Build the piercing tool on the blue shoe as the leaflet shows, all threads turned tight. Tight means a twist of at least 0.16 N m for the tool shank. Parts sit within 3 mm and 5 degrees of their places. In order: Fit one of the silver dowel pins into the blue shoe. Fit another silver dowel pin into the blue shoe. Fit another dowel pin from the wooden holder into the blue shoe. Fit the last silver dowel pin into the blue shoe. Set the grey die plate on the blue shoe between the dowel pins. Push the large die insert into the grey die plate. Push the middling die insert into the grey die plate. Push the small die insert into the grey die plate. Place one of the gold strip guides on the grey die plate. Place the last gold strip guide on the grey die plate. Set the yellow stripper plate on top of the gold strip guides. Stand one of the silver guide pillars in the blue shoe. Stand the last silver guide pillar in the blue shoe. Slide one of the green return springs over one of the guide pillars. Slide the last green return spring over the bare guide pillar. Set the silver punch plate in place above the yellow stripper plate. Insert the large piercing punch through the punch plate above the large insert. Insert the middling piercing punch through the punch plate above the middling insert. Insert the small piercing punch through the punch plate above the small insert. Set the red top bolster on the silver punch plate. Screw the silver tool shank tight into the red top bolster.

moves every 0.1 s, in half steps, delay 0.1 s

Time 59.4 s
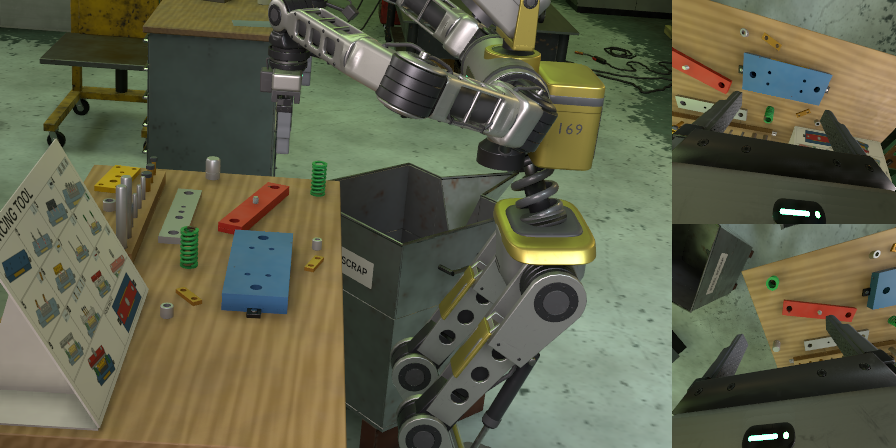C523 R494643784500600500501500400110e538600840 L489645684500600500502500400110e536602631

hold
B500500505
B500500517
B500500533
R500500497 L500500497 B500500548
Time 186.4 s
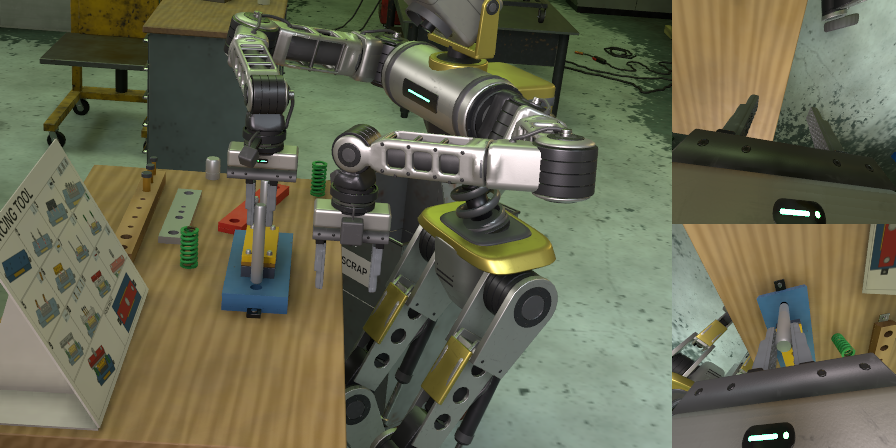C523 R482672654500600500400500499019e470612725 L518676610500600500600500501068e586615586

R500502500
hold
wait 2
R499500502
R499504502
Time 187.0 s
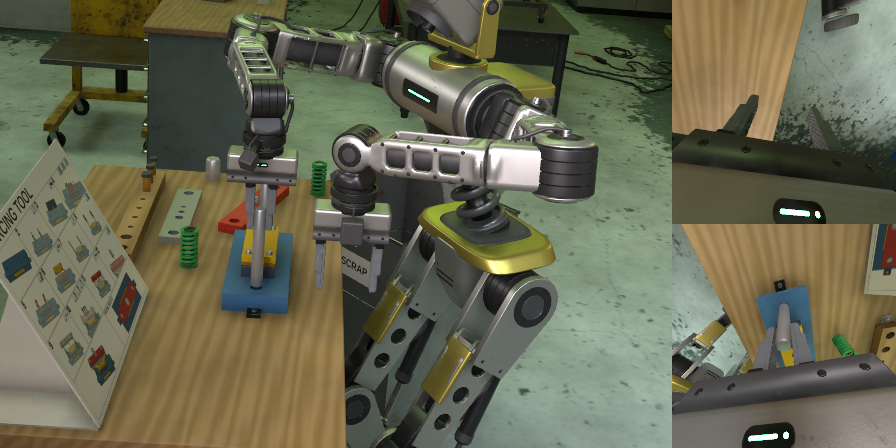C523 R482673654500600500400500499019e470613725 L518676609500600500600500501068e586615586

R500510503
R502512501
R500514500
R500516500
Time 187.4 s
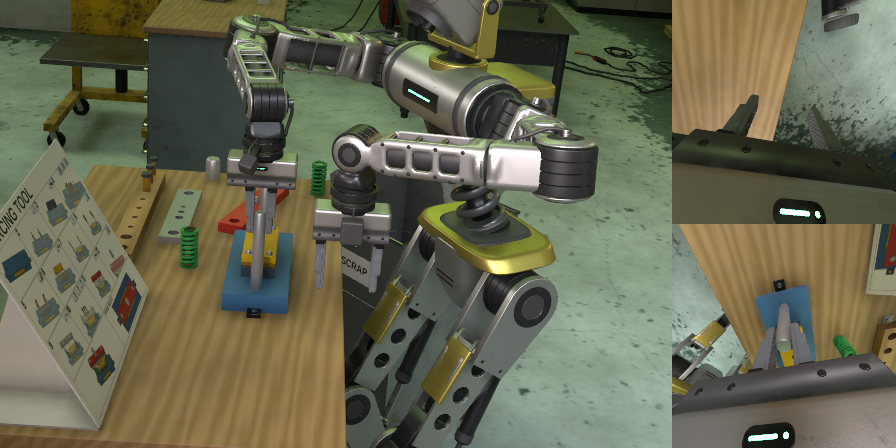C523 R482676655500600500400500499020e469614725 L518676609500600500600500501068e586615586

R500518500
R500518500
R500518503
R500518503
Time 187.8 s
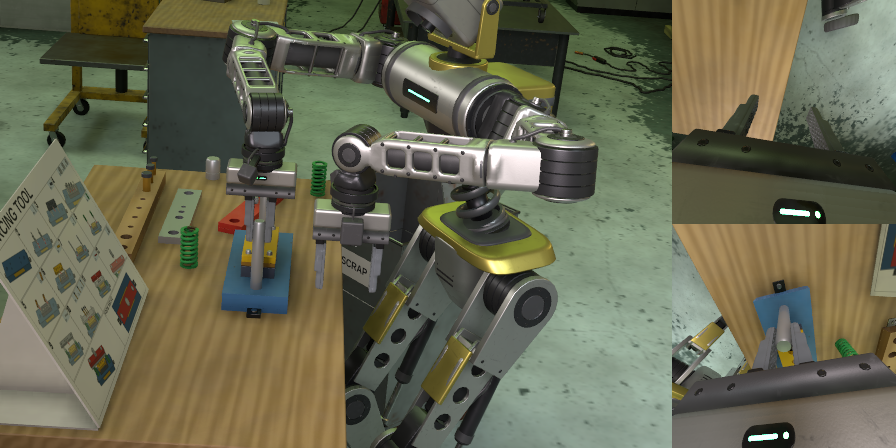C523 R482680655500600500400500498019e469616725 L518676610500600500600500501068e586615586

R500520503
R499528504
R499532504
R499538504
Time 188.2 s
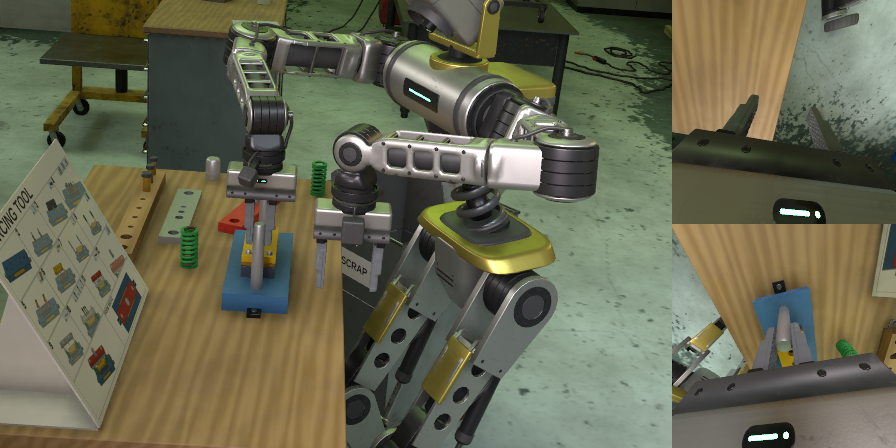C523 R482680655500600500400500499020e469616725 L518676610500600500600500501068e586614586

hold
hold
R500520503
R500506500503500500510
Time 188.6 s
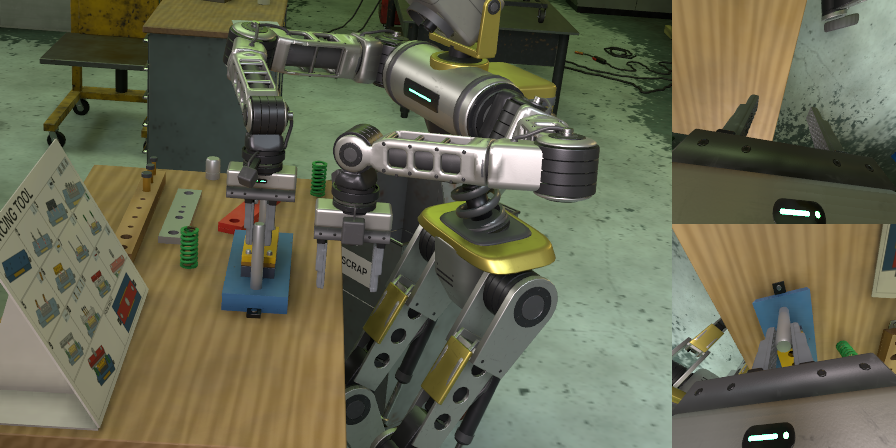C523 R482681655500600499400500499020e469617725 L518676610499600500600501501068e586615586

R500502500503500500508
hold
hold
R500496500
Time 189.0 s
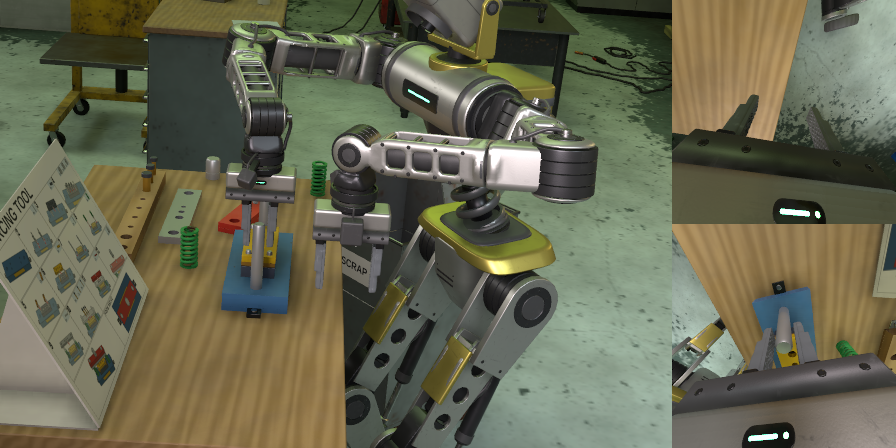C523 R482681655500600500400500499028e469617725 L518676610500600500600500501068e586615586

R500488500
R500474500
R500452500
R495434504
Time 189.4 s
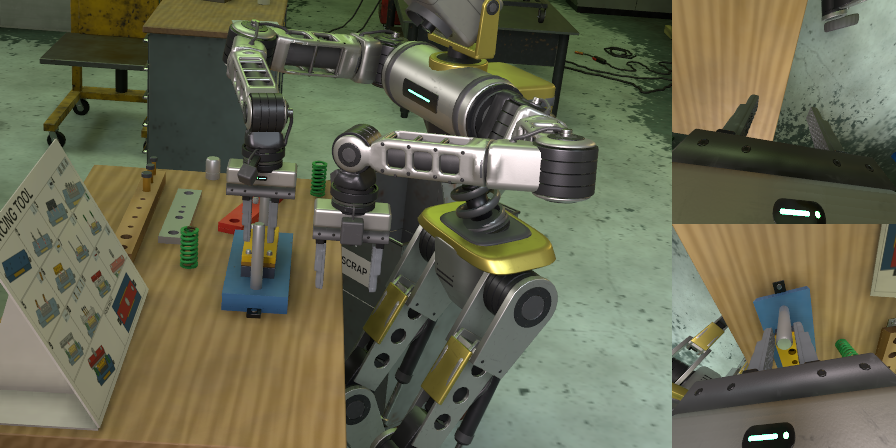C523 R482678655500600500400500499028e469615725 L518676610500600500600500501068e586615586

R481442521
R462466539
R445498557
R436522565
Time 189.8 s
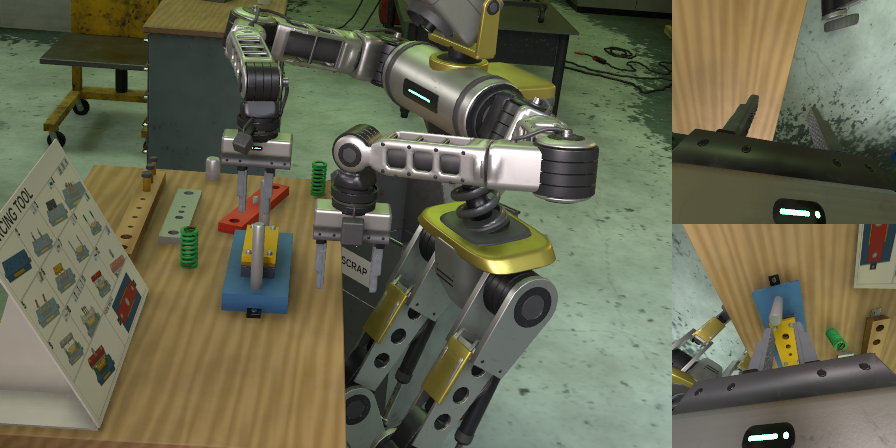C523 R478667659500600500400500499028e468610730 L518676609500600500600500501068e586615586

R433536570e476512571
R433538570500500500521
R433536570
R434536569
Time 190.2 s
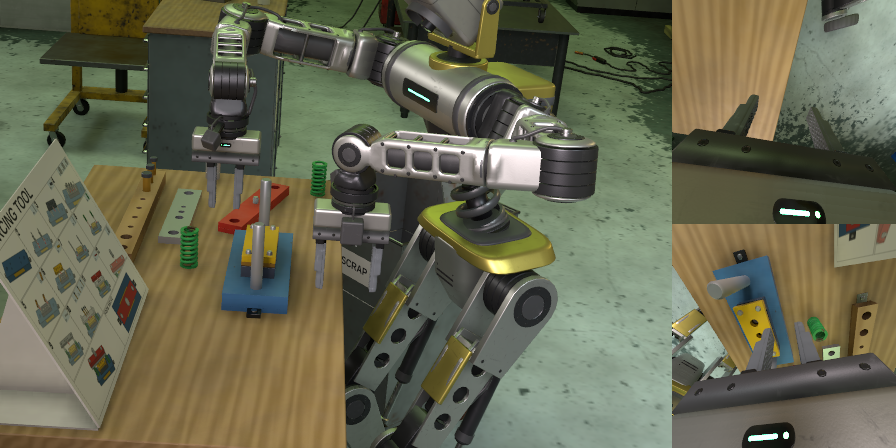C523 R464673673500600500400500499045e463612745 L518676610500600500600500501068e586614586

R439538562
R449540552
R467540533
R483538517
